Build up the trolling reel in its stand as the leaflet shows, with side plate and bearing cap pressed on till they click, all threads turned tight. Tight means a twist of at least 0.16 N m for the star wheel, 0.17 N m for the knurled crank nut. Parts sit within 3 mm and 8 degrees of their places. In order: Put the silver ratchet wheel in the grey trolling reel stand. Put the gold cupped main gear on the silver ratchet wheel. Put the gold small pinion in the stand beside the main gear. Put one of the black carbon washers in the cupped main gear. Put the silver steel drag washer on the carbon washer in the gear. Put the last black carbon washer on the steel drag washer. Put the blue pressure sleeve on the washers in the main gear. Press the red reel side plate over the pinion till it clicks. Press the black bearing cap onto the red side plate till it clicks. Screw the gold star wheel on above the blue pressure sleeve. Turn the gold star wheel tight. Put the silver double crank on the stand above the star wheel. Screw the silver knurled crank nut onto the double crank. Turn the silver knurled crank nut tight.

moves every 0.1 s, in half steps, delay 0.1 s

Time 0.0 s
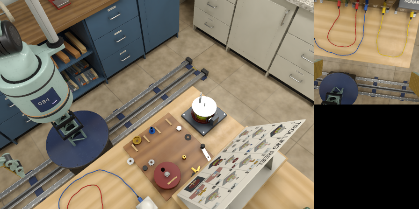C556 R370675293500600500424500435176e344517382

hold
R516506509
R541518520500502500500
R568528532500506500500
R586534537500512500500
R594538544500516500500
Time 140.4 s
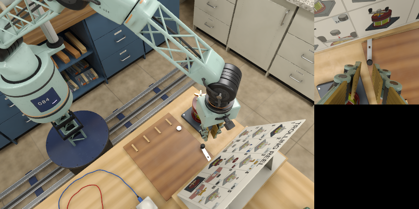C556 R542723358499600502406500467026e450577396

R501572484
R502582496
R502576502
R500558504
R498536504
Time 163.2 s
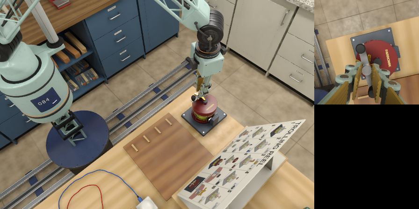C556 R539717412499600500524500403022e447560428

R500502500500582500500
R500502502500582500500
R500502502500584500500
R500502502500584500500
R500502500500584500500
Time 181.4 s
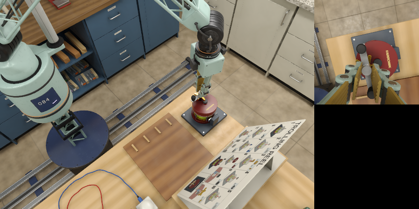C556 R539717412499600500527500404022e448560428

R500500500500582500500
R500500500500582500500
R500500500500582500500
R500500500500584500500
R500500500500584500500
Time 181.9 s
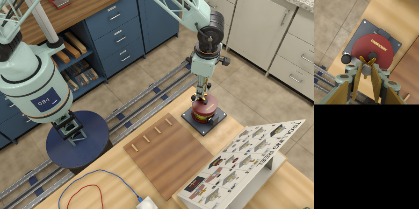C556 R539717412499600500452500413022e448560428

R500500500500582500500
R500500500500582500500
R500500500500582500500
R500500500500582500500
R500500500500584500500
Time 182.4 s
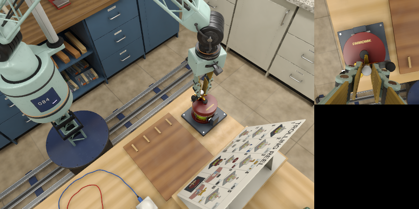C556 R539717412499600501402500480022e447560428

R500500500500584500500
R500500500500582500500
R500500500500582500500
R500500500500582500500
R500500500500582500500
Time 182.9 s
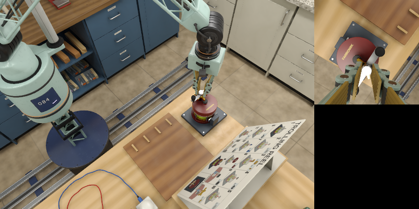C556 R539717412500600501413500549022e447560428

R500500500500584500500
R500500502500582500500
R500500502500578500500
R500500500500566500500
R500500500500550500500
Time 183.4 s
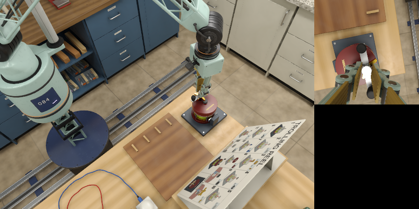C556 R539717412500600500478500597022e447560428

R500500500500528500500
hold
hold
R500500500500500500510
R500500500500500500507
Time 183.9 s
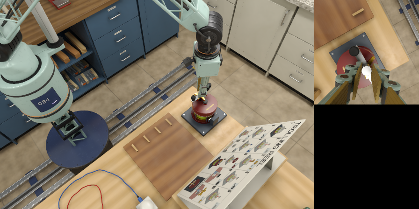C556 R539717412500600500495500600022e447560428

hold
hold
R500500500500498500500
R500500500500476500500
R500500500500448500500
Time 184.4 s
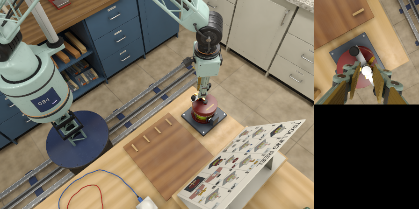C556 R539717412500600500492500600029e447560428

R500500500500430500500
R500500500500422500500
R500500500500420500500
R500500500500420500500
R500500500500418500500
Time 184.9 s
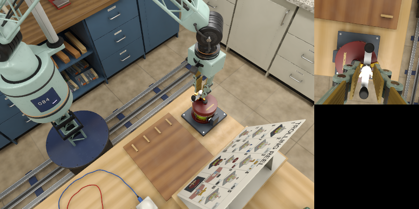C556 R539717412500600501426500567029e447560428

R500500500500416500500
R500500500500416500500
R500500500500418500500
R500500500500418500500
R500500500500418500500
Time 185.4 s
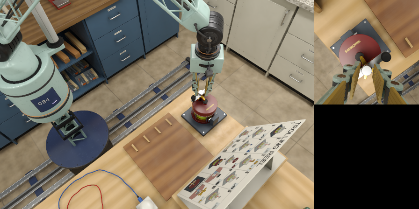C556 R539717412500600501400500502029e447560428

R500500500500418500500
R500500500500418500500
R500500500500418500500
R500500500498416500500
R500500500498416500500
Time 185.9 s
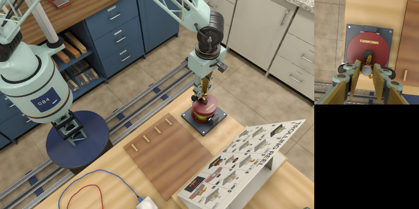C556 R539717412500600500427500431029e448560428

R500500502500418500500
R500500500500418500500
R500500500500418500500
R500500500500418500500
R500500500500418500500
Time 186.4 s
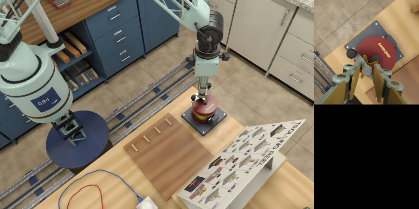C556 R539717412500600500498500400029e447560428

R500500500500418500500
R500500500500416500500
R500500500500416500500
R500500500500418500500
R500500500498420500500
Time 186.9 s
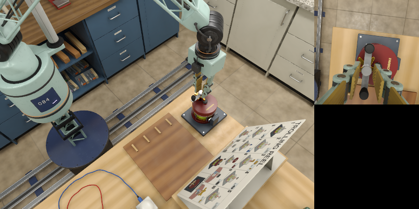C556 R539717412500600500569500428029e447560428

R500500500498420500500
R500500500500420500500
R500498500500422500500
R500500500500422500500
R500500500500422500500
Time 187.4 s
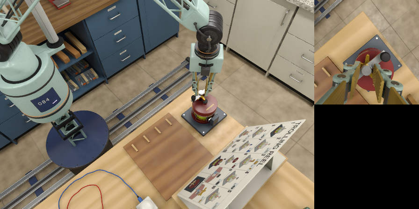C556 R539717412500600499600500502029e447560428

R500500500500422500500
R500500500500422500500
R500500500500420500500
R502500500500420500500
R500500500500426500500
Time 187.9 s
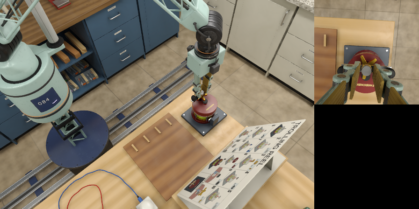C556 R539717412500600500577500564029e447560428

R500500500500442500500
R500500500500460500471
R500500500500480500500
hold
hold
